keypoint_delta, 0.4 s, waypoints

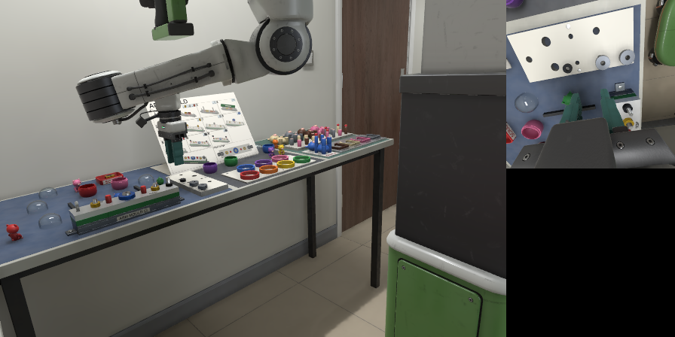R -260 266 1085, 0 100 0, 63 0 -77, 33. Base. Camera 1171, -2 27 96, 100 7 0

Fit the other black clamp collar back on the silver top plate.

R502527555500500501500501501 B500500500
